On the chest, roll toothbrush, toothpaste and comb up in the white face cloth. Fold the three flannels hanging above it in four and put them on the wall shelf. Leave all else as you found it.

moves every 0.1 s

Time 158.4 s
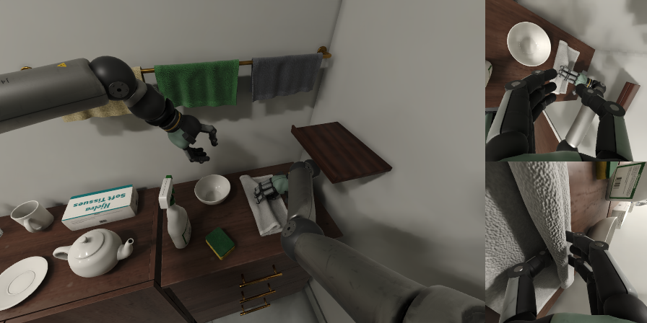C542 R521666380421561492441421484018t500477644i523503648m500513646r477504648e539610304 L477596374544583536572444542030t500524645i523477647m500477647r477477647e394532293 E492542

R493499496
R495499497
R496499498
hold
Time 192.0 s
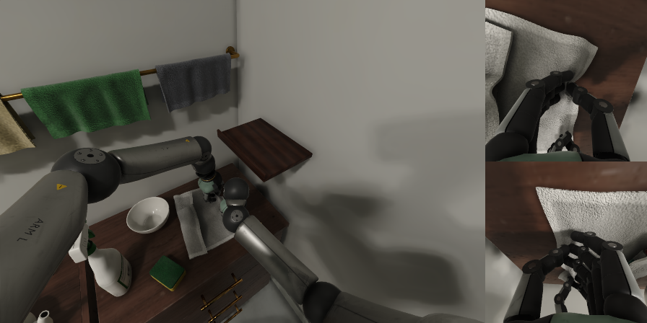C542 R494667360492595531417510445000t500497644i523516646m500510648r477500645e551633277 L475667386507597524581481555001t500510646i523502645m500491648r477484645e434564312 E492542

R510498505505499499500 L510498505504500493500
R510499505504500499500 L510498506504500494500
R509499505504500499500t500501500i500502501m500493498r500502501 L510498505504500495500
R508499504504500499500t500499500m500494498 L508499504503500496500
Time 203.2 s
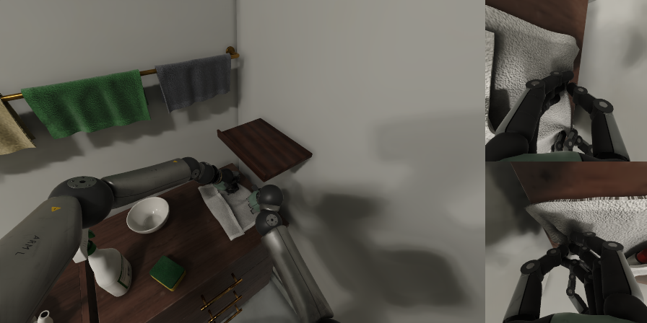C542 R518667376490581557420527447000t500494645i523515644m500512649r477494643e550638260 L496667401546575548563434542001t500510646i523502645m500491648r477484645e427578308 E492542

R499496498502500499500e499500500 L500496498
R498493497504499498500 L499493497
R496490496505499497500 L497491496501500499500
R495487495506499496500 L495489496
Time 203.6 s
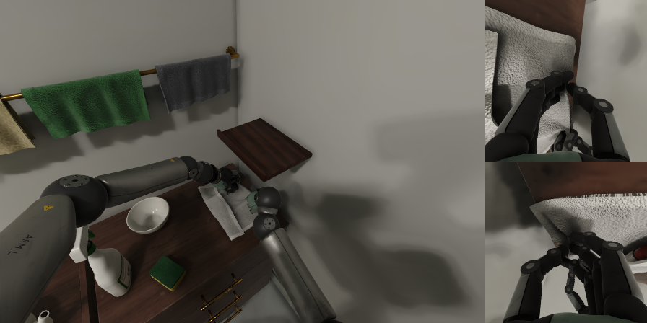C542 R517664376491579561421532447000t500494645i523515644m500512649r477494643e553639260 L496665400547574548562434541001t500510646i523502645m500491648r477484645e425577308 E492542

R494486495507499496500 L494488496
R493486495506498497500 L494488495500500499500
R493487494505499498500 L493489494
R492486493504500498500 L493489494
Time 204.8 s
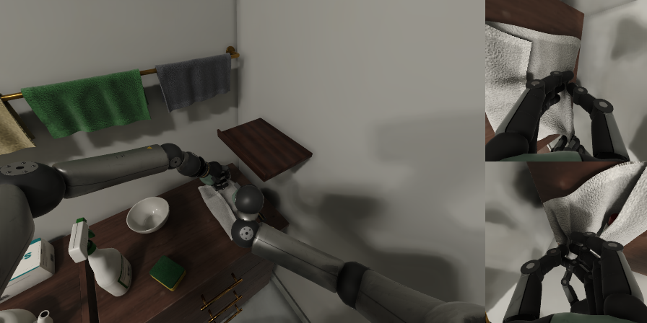C542 R505649368497575566424541449000t500494645i523515644m500512649r477494643e570629286 L485652393543578546565438544001t500510646i523502645m500491648r477484645e411566305 E492542

R489491492496501499500e508477532 L492493492497500503500
R488493491496502500500e503482523 L490494492497500504500
R487493490496502500500e497488515 L490494492498500504500
R487493490495501500500e493492510 L490494492498500504500
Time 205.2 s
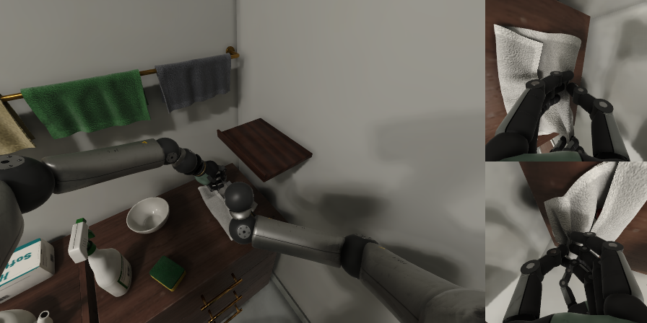C542 R501647364500579561423539449000t500494645i523515644m500512649r477494643e574619299 L481649390538582543569444546001t500510646i523502645m500490648r477484645e409562305 E492542

R487494490495501500500e490495507 L490496492498500504500
R486495490495501500500 L490497492497500503500
R487497490495501500500 L489498492497500503500
R487499491496501499500 L489499492498500503500
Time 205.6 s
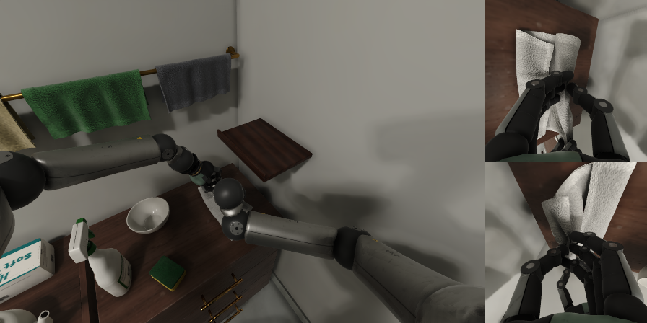C542 R496645361501583556423536448000t500494645i523515644m500512649r477494643e570616302 L477649388535585540571448548001t500510646i523502645m500490648r477484645e407559304 E492542

R487500491497501499500 L490500492499500503500
R488501491497501499500 L490501492499500502500
R488503490497501500500 L490503492498500502500
R488504491497501500500 L491504492498500502500
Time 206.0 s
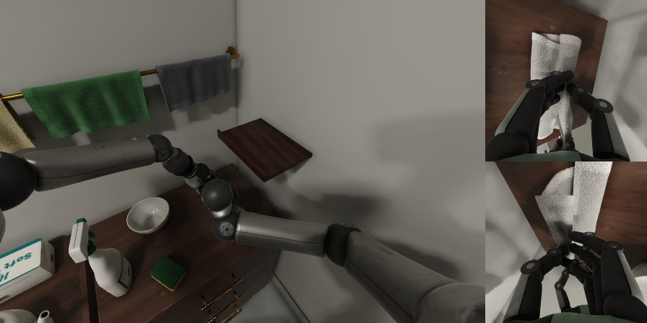C542 R489647357503586551422534447000t500494645i523515644m500512649r477494643e565615304 L472650384531587538573453549001t500510646i523502645m500490648r477484645e405558303 E492542

R488505491497501499500t500514493 L491504492499500502500
R489505491498501498500 L491504492499500502500
R489505491498501499500 L491505493499500502500
R490506492498501499500 L491506493
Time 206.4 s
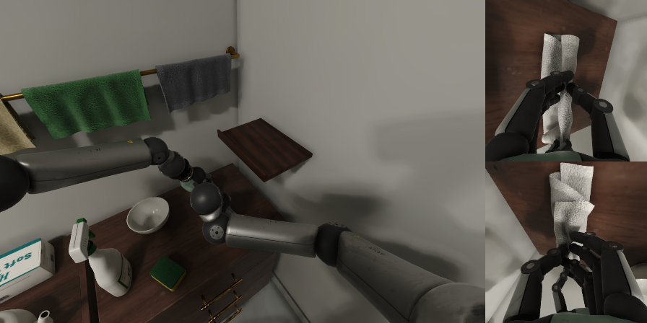C542 R484650353506588548422534448000t500494645i523515644m500512649r477494643e559615304 L467653381529589536574455550001t500509646i523502645m500490649r477484645e403558302 E492542

R490508492498501499500 L492507493499500501500
R491509493 L493507493499500502500
R491509493499500499500 L493508494
R492510493498501499500 L493508494499500501500
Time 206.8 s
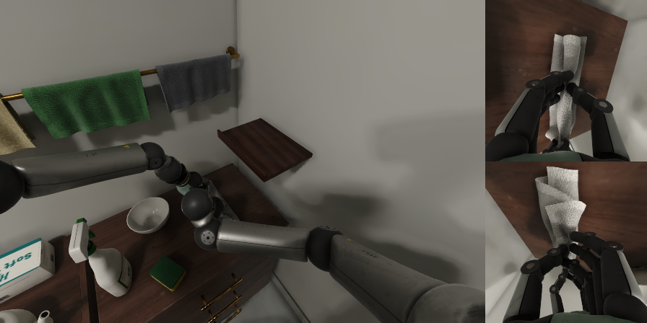C542 R480654351508589546422534448000t500494645i523515644m500512649r477494643e554616302 L464656379527590535575457550001t500509646i523502645m500490649r477484645e401559301 E492542

R492511493498501499500e486503495 L494509494499500501500
R493511493 L494509494
R493510494499500499500 L494509494500500501500
R494510494498501499500 L495507496
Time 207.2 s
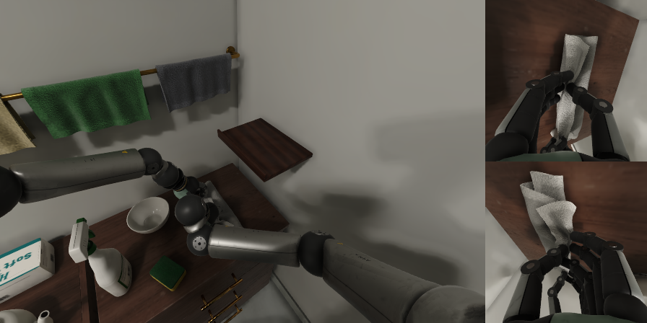C542 R477659348509589544422534447000t500494645i523515644m500512649r477494643e549617300 L461660377526590535575459551001t500509646i523502645m500490649r477484645e399561300 E492542

R495509495 L497506496
R497506496 L498505497
R500503498500500499500
R501500499 L500500499
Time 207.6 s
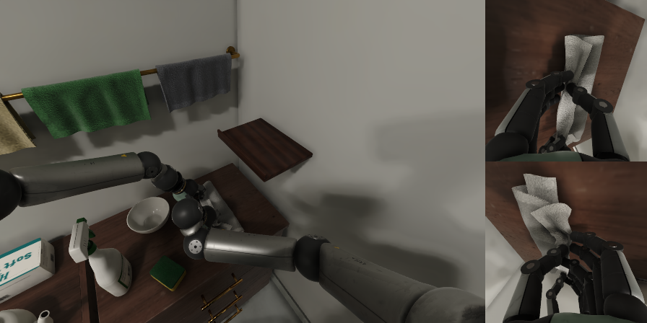C542 R475662347511590543422535448000t500494645i523515644m500512649r477494643e547619298 L460663376526590535576459551001t500509646i523502645m500490649r477484645e399562299 E492542

hold
hold
hold
hold
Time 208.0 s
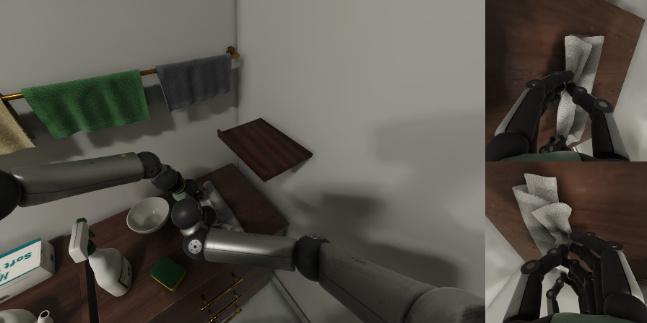C542 R475662347511590543422534448000t500494645i523515644m500512649r477494643e547618298 L460663376526590535576459551001t500509646i523502645m500490649r477484645e399562299 E492542

L502498499
hold
hold
hold
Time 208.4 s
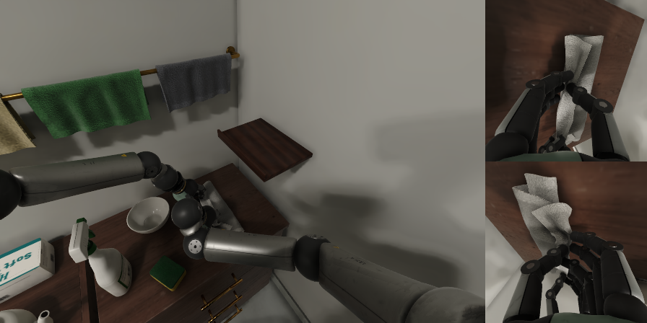C542 R475662347511590543422534448000t500494645i523515644m500512649r477494643e547618298 L460662376526590535576459551001t500509646i523502645m500490649r477484645e399562299 E492542

R502497500 L502497500
R504494500 L503495501
R506491501501500501500 L505492502
R507490503502499501500 L506491502500500499500
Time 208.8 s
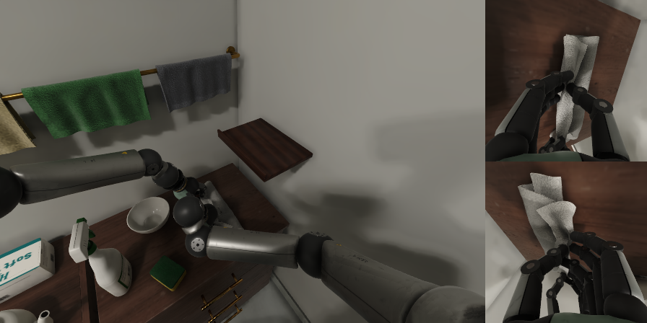C542 R476659348510589544422534448000t500494645i523515644m500512649r477494643e548618300 L461660377526590535575458551001t500509646i523502645m500490649r477484645e399561299 E492542

R508488503502499500500 L507490503501500499500
R508488503 L507490503501500499500
R509489504501500500500 L508490503501500499500
R509490504502500500500 L508490504501500499500
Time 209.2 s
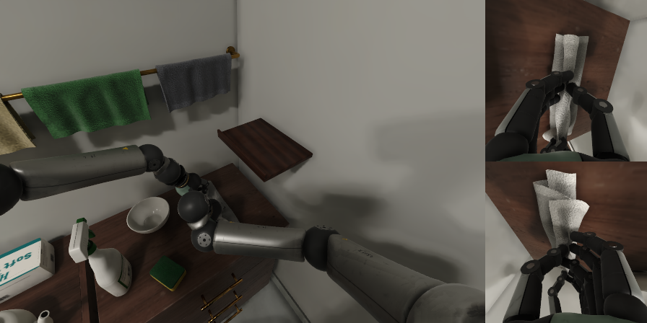C542 R480655350510588546423536448000t500494645i523515644m500512649r477494643e552616303 L464656379528589536575457550001t500509646i523502645m500490649r477484645e400560300 E492542

R509490504 L508491504501500499500
R510490505501500501500 L508492504501500499500
R510490505501499501500 L509492504501500499500
R511491504502499500500 L509492505501500499500
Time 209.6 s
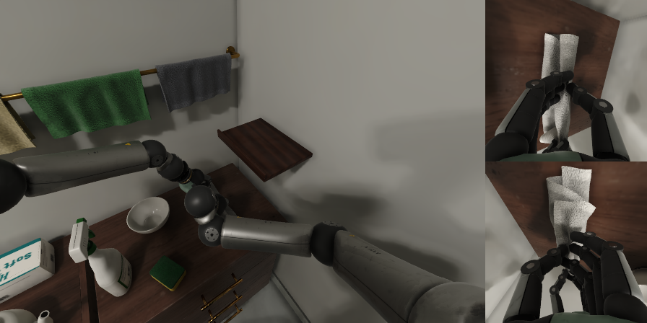C542 R484651353509588547423536448000t500494645i523515644m500512649r477494643e557614304 L467653381529588537574455550001t500509646i523502645m500490649r477484645e401559301 E492542

R511492504e507495505 L510493505501500499500
R511493505501500500500 L510493505
R511492506501500500500 L509494505501500499500
R511493505502500500500 L510495505
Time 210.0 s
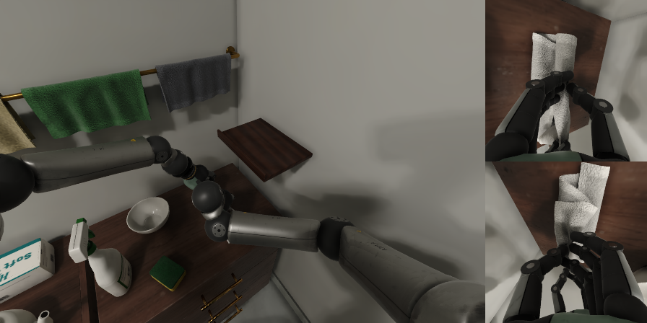C542 R488648355509587549423537448000t500494645i523515644m500512649r477494643e561612306 L471651383530587538573453549001t500509646i523502645m500490649r477484645e404558302 E492542

R511495505 L510496505501500499500
R512496506501500499500 L510496505501500498500
R513496506501500499500 L510496505
R512496506 L511496506501500499500
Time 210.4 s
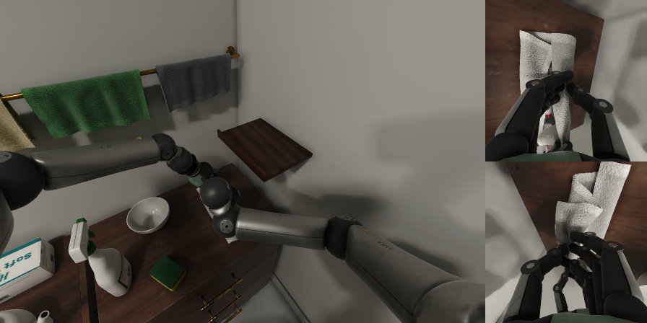C542 R493646358509586550423538449000t500494645i523515644m500512649r477494643e565612307 L476649386532586539572451549001t500509646i523502645m500490649r477484645e407559304 E492542

R511496505502499499500 L511495505
R511495505 L509495504501500499500
R510491504501500499500 L507491504
R507489502 L505489502500500500500
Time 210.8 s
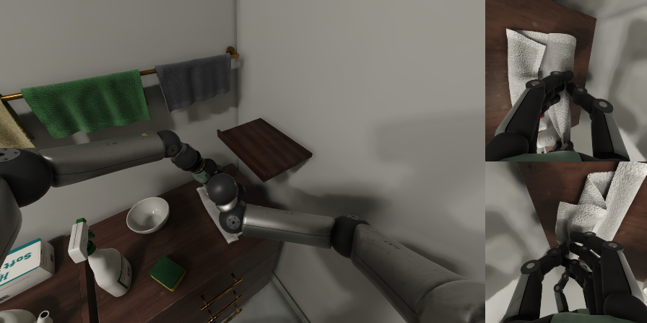C542 R497644361510585552424540449000t500494645i523515644m500512649r477494643e568611307 L479647389533586540572450548001t500509646i523502645m500490649r477484645e410559305 E492542

R505487501501501498500 L503488501500500501500
R503487500500501498500 L502489500
R502489500 L501490500499500501500
R500492499 L501492499
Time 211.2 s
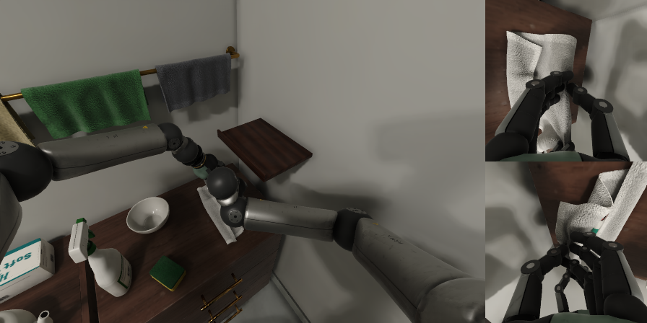C542 R499639361512585552424542450000t500494645i523515644m500512649r477494643e570608310 L480642389532587538572451549001t500509646i523502645m500490649r477484645e411556306 E492542

R500495499
hold
hold
hold
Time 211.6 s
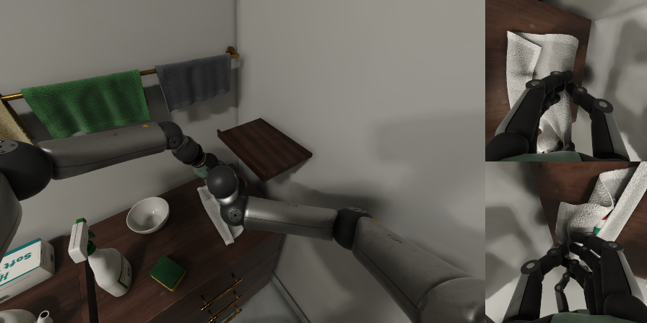C542 R499639361512585552424542450000t500494645i523515644m500512649r477494643e569607310 L480642389532587538572452549001t500509646i523502645m500490649r477484645e411555306 E492542

L500499499
hold
L499499499
hold
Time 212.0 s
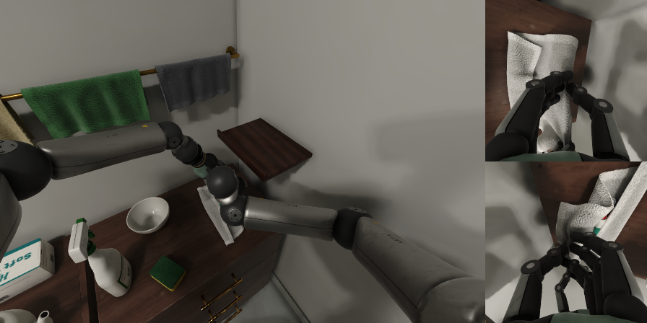C542 R499639361512585552424542450000t500494645i523515644m500512649r477494643e569607310 L480642389532587538572452549001t500509646i523502645m500490649r477484645e411555306 E492542

hold
hold
hold
hold
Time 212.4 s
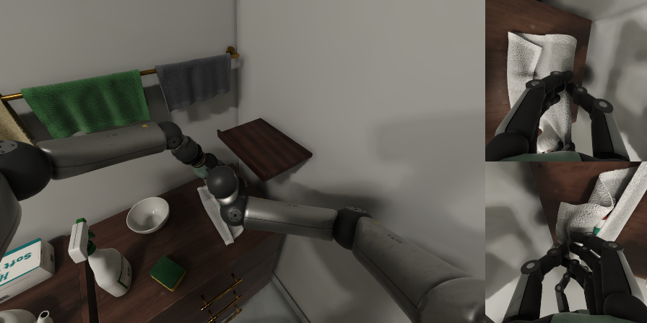C542 R499639361512585552424542450000t500494645i523515644m500512649r477494643e569607310 L480642389532587538572452549001t500509646i523502645m500490649r477484645e411555306 E492542

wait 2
R501498499 L500498499
R501496499 L500497499
R500495498501499501500 L500495498
R500494498502499502500 L500494498
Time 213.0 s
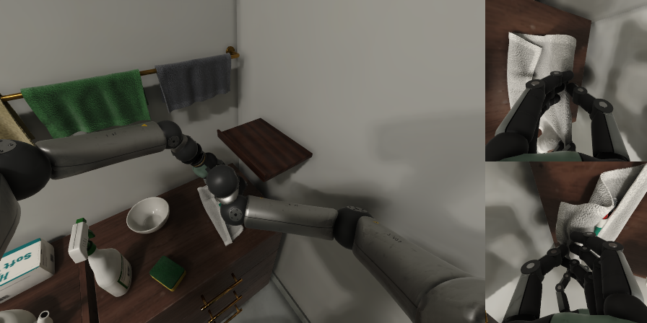C542 R499638361512585552424542449000t500494645i523515644m500512649r477494643e570607310 L479641389532587538572452549001t500509646i523502645m500490649r477484645e411555306 E492542

R501493498502499502500 L500493499
R501493498501499502500 L500492499
R500493498501499502500 L500493498
R500493498502499502500 L500493498
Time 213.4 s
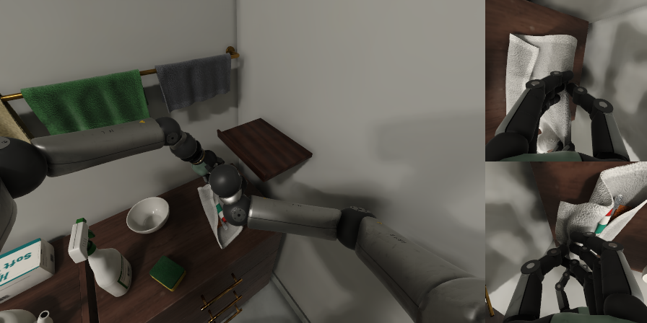C542 R498635361508584554424540449000t500494645i523515644m500512649r477494643e571607310 L479639389532587539572451549001t500509646i523502645m500490649r477484645e410553306 E492542

R500493499502499502500 L500494498
R500493499501499502500 L500494499
R501495498 L500495499
R501496498501500501500 L500496499
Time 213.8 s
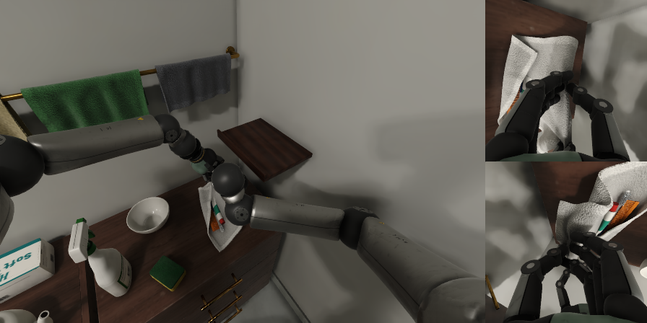C542 R498633361505583555424539449000t500494644i523515644m500512649r477494643e573607310 L479636389532587538573452549001t500509646i523502645m500490649r477484645e410552306 E492542

L500497499
hold
hold
hold
